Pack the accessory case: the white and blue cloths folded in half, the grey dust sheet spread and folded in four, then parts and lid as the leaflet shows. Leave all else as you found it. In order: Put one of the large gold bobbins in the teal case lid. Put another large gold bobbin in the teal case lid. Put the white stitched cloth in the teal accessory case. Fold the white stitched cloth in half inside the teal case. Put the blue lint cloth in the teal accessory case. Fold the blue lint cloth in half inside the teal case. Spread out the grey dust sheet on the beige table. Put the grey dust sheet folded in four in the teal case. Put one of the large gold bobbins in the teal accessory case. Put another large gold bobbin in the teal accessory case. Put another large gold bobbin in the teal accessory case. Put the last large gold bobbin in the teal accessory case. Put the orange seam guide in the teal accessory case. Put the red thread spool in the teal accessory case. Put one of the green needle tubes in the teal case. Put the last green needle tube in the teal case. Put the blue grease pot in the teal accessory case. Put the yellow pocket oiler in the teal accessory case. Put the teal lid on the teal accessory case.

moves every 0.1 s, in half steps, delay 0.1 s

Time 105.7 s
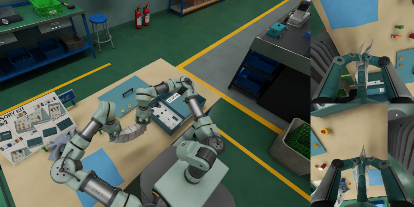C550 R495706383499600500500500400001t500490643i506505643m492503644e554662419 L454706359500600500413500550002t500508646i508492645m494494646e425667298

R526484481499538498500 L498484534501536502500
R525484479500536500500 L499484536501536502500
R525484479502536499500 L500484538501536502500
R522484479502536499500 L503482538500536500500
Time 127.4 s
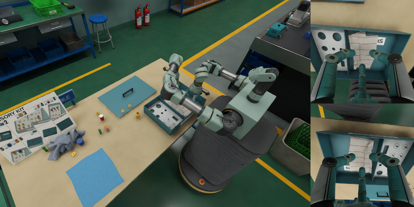C550 R583720449500600500406500467040t500472646i524514647m475514647e618687503 L546720481501600500519500598040t500528647i524486647m475486646e532666412

L503494501
hold
hold
hold
hold
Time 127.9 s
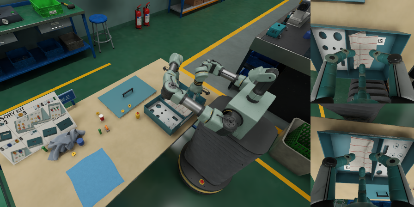C550 R583719449500600500406500466040t500472646i524514647m475514647e618686503 L546719481501600499518501598040t500528647i524486647m475486646e533665412

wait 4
L503502498t500497500i497502500m503502500
L503508498t500490500i491505500m509505500
L503526498t500493498i491505497m509505497
L502546499t500498500i498501500m502501500e493542504
L502564499503498501500t500497499i497502499m503502499
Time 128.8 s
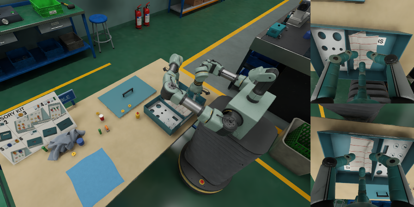C550 R583719449499600500406499466040t500472646i524514647m475514647e618686503 L546721481501600499519501598023t500520646i516491645m483490645e532666412

L501574497t500487494i485509492m515509492
L502578496t500498501i499500501m501501501
L502580496t500497499i495503498m504503498
L503580498501498502500t500489495i487508492m513507492
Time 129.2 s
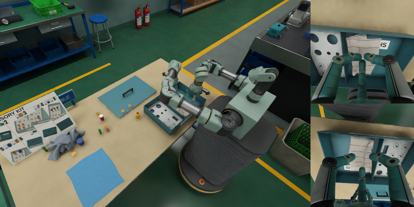C550 R583719449500600500406500466040t500472646i524514647m475514647e618686503 L545734480501600500518500598010t500515645i511494644m489494644e530675412

L503576498t500503502i505497503m496498503
L503568498
L502558499i509494505
L503548498
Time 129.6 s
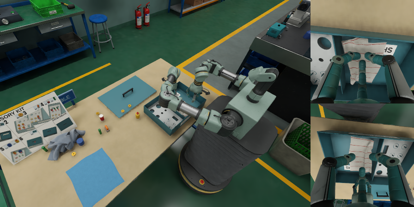C550 R583719449500600500406500466040t500472646i524514647m475514647e618686503 L545747480500600500517500599015t500517646i513492646m487493646e530683412

L502538499
L503532498
L502530499m500499500
L502530499
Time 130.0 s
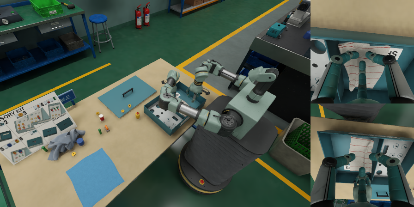C550 R583719449500600500406500466040t500472646i524514647m475514647e618686503 L545754480500600500517500599019t500518647i515491647m485492647e530688412

L503530501
L503526501
L504522500
L502514499
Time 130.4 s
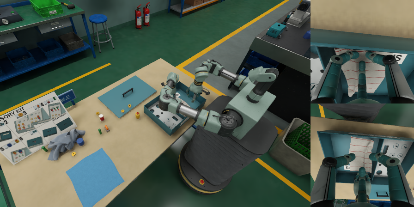C550 R583719449500600500406500466040t500472646i524514647m475514647e618686503 L545760480500600500517500599020t500518647i515491647m485491647e530691412

L502510499
L502508499
L502506499
L503504501
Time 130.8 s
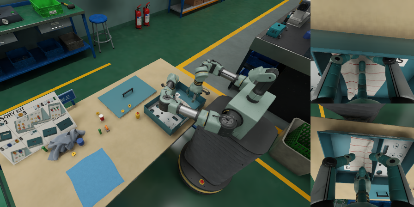C550 R583719449499600500406500466040t500472646i524514647m475514647e618686503 L545762480500600500517500599020t500518647i515491647m485491647e530693412

hold
hold
L503504498
Lm499500500
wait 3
L504504500
L506504501500502500500t500501500i501499500
L509504504500504500500
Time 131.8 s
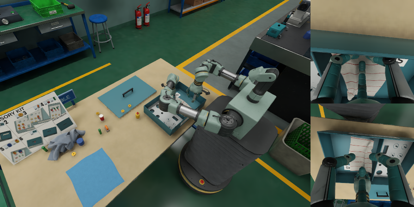C550 R583719449499600500406500466040t500472646i524514647m475514647e618686503 L545762480500600501517499599019t500518646i515491646m485491646e530693412

L513504506500506500500i502499501m499501501
L514504507500506500500
L514504507500506500500t500502501i501500501
L514504507498508501500i501500501m498500501
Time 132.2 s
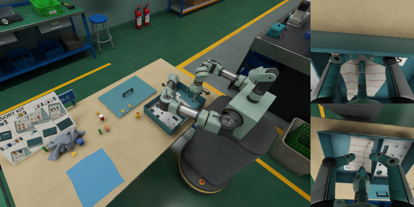C550 R583719449500600500406500466040t500472646i524514647m475514647e618686503 L547762481500600501519499598019t500518646i516490646m485491646e531693413

L515504509m497500501
L515504509500508500500
L515504509499506498500
L514504507499508498500m497500501
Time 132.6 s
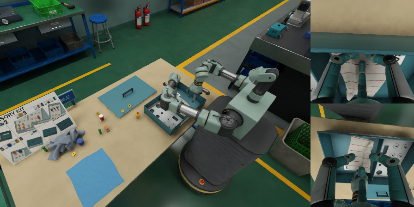C550 R583719449499600500406500466040t500472646i524514647m475514647e618686503 L548762483499600501523500597020t500518646i516491646m485491646e532693415

L514504507i501501501
L514504507500506500500
L516504506500506500500t500501501
L517504508500508500500
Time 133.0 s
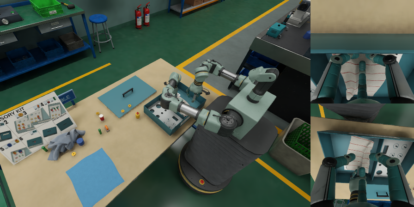C550 R583719449499600500406500466040t500472646i524514647m475514647e618686503 L550762484500600500526500596020t500518646i516491647m484491647e533693417

L517504508500508500500m498499501
L514504507500508500500
L514504507500506500500
L514504507500506500500t500502501i501499501
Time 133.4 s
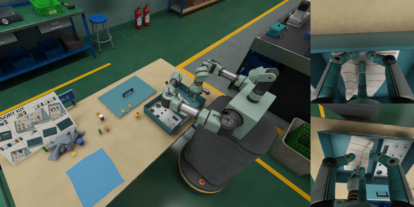C550 R583719449499600500406500466040t500472646i524514647m475514647e618686503 L552762486500600501531499595020t500518647i516492647m484491647e534693418

L516504506499506498500
L514504507499508498500
L514504507
L513504506500506500500
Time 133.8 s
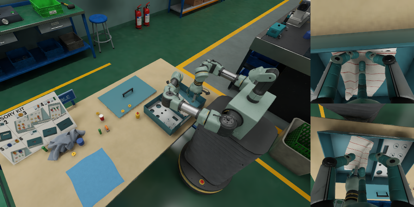C550 R583719449499600500406500466040t500472646i524514647m475514647e618686503 L554762487500600501534499594020t500518647i516491647m484491647e535693420

L512504504m498500500
hold
hold
hold
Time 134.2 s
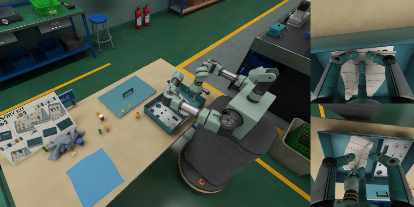C550 R583719449499600500406499466040t500472646i524514647m475514647e618686503 L556762488500600501536499593021t500518647i516491647m484491647e536692421

Lt500497500i497502500m503502500
L503500498t500494498i493504497m507504497
L503494498t500484492i481511489m519510489
L503484498t500478487i473516480m527515481
L503472498t500485492i482510487m518510488
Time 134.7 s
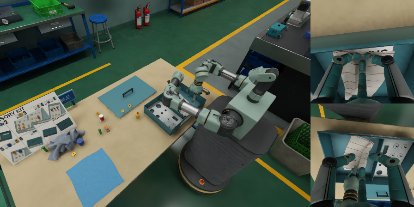C550 R583719449500600500406499466040t500472646i524514647m475514647e618686503 L556762488500600501537499593003t500510644i507496643m491495643e536693421

L507466500500502500500t500490495i488508492m510506494
L519470507498504501500t500492496i490507494m507504496
L536478515498506501500t500494498i492505496m505502498e519500526
L554488525500510500500t500497499i496503498m502500500e527506535
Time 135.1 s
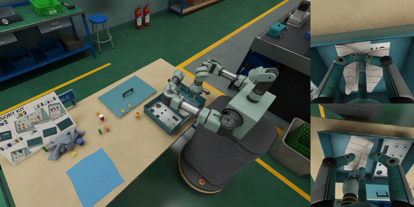C550 R583719449499600500406499466040t500472646i524514647m475514647e618686503 L557757488500600501537499593000t500508644i506496643m495498641e536690421

L566494529500512500500t500499500i498502499m500499501
L573498532500512500500i499501500m499498502
L569502530500510500500t500500501i500501500m498498502
L552508522500508500500t500501501i501500501m498498502
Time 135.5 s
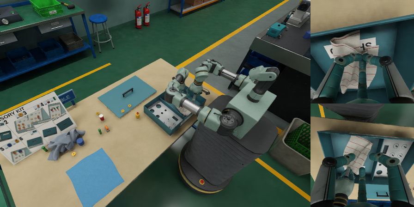C550 R583719449499600500406499466040t500472646i524514647m475514647e618686503 L566756493500600500543500590000t500509645i507496644m493497643e541690427

L535514513
L518520505t500505501i505497502m496497502
L508520502m496497502
L503518501
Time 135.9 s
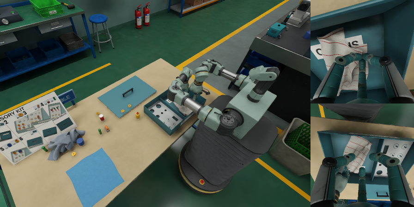C550 R583719449499600500406499466040t500472646i524514647m475514647e618686503 L573759496500600500546500589005t500511646i508495645m491495645e545691432

L502514499
L502510499
L502506499
L502504499
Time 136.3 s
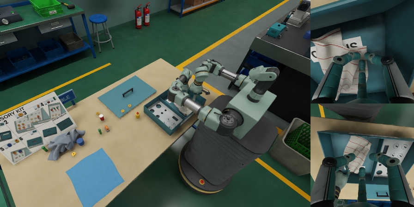C550 R583719449499600500406499466040t500472646i524514647m475514647e618686503 L573762496500600500546500589012t500514647i512493646m488493647e545693432

L503504498500502500500i502499501
hold
hold
hold
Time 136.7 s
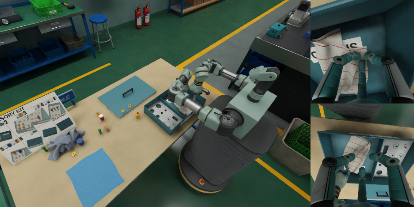C550 R583719449499600500406499466040t500472646i524514647m475514647e618686503 L573762496500600501547500588012t500514647i511493646m488493646e545694432

L501504497500500500500i503499501
Lm499500500
L496504498500498500500i503499502
L493502497500496500500
L489502498500494500500
L486502497500492500500i505498503m499499501
L486502497500492500500
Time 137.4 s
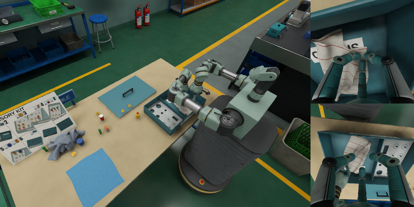C550 R583719449499600500406499466040t500472646i524514647m475514647e618686503 L572762496500600501545500589011t500514647i511494646m487493646e545694432

L486502497500492500500
L486504497500494500500i506497503
L483504496500494500500m500499501
L483504496500494500500
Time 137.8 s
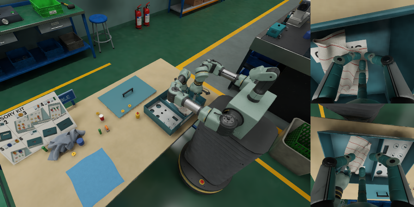C550 R583719449499600500406499466040t500472646i524514647m475514647e618686503 L570762496500600501541499591012t500514647i511494646m487493647e544694431

L483504496500492500500i506496503
L485504495500492500500m499498501
L485504495500492500500i506496503
L485504495500494500500i507496503
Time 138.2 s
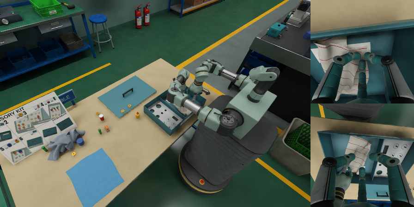C550 R583719449499600500406499466040t500472646i524514647m475514647e618686503 L568762496500600501537499593012t500514647i512494646m488493647e544694430

L485504495500494500500
L485504495500494500500i507496503
L485504495500492500500
L484504494i507496503
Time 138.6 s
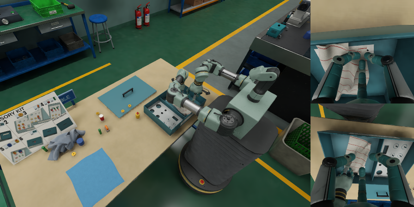C550 R583719449499600500406499466040t500472646i524514647m475514647e618686503 L565762496500600501534499594012t500514647i512493646m488493647e543694429

L486504493500494500500m499498500
L486504493500494500500i507495503
L486504493500492500500
L486504493
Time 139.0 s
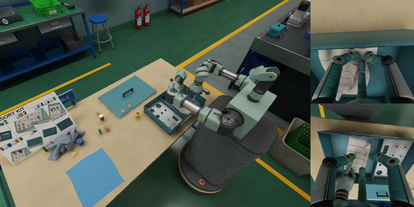C550 R583719449499600500406499466040t500472646i524514647m475514647e618686503 L563762495500600501531499595013t500514647i512493646m488492647e542694428

L484504494499494498500
L484504494499494498500i507496504m499500501
L485504495500492500500
L487504494m499501500
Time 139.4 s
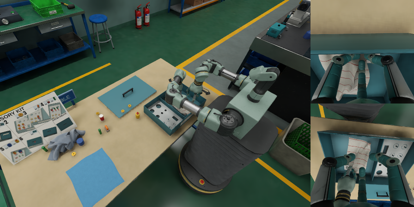C550 R583719449499600500406499466040t500472646i524514647m475514647e618686503 L560762495500600501527499596013t500514647i512492646m487492647e541694427

L488504493498494501500
L491504494
L494504494m501500500
L498504497500498500500
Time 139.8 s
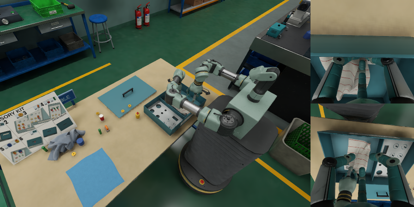C550 R583719449499600500406499466040t500472646i524514647m475514647e618686503 L559762494500600500524500597013t500514647i512493647m487492647e540694426

L498504497
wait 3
Li508496503
hold
hold
L501498497
L500492496i508497504
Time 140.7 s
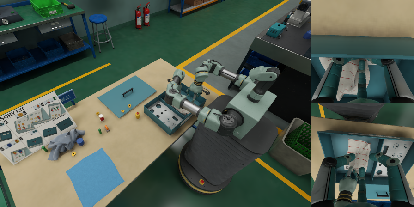C550 R583719449499600500406499466040t500472646i524514647m475514647e618686503 L558762494500600501524499597013t500514647i513492646m488492647e540694426

L501482494
L502470496i505498502
L503460498i502499501
L503454498i495502498
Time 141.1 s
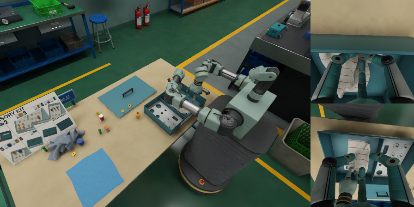C550 R583719449500600500406500466040t500472646i524514647m475514647e618686503 L558759494500600500523500597018t500514647i520490650m488492647e540692426

L502452496t500508500i500499497m493496500
L501450494t500517500i508494497m486492500
L501442490t500517500i512493498m485492500
L499430487500498500500
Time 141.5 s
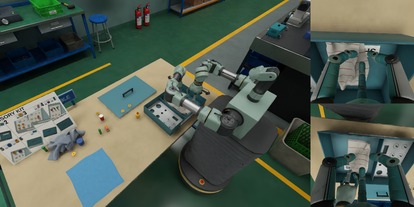C550 R583719449499600500406499466040t500472646i524514647m475514647e618686503 L558751493500600501523499597034t500526647i522487647m479487647e539687425

L494418480500496500500
L492410477
L492404472500496500500
L492404472500496500500
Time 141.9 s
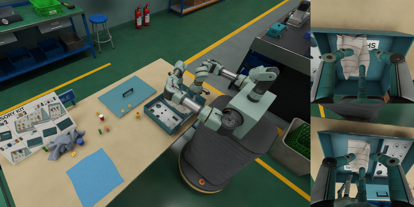C550 R583719449499600500406499466040t500472646i524514647m475514647e618686503 L557738490500600501522499598050t500533647i529484646m472484647e537679423

L493412474499494498500e494456483
L493428478e497464488
L495448484
L496468490498498501500
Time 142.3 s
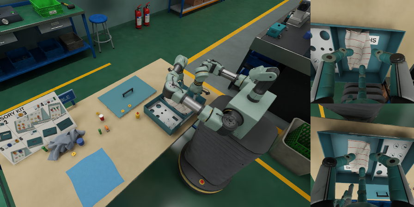C550 R583719449499600500406499466040t500472646i524514647m475514647e618686503 L555724486500600501519499598050t500533647i529484646m472484647e535670419

L501484494
hold
hold
hold
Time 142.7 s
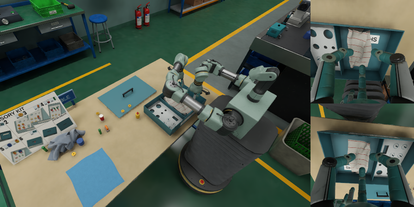C550 R583719449500600500406499466040t500472646i524514647m475514647e618686503 L555722485500600500518500598050t500533647i529484646m472484647e535667418

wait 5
R503500501t500496500i503501500m497502500 Lt500502500i502499500m498499500
R503502501t500488500i510506500m490506500 L503502501
R503512505t500481500i517510500m484510500 L502512503500502500500t500502500m498499500
R505524508503502501500i514508500 L502526506499504498500
R508542516 L501542509499506498500
